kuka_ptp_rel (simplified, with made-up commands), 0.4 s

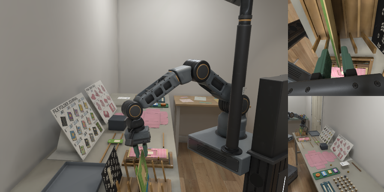R joints -82 49 72 7 70 -61, 110 531 145, -13 -17 -98, 61 76 -21, 24. Torso joints 576. Base. Camera -596 1009 581, 80 -55 -22, -57 -82 1

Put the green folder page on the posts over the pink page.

PTP_REL {A1 -0.19, A2 0.62, A3 1.29, A4 0.13, A5 -1.91, A6 -0.08}
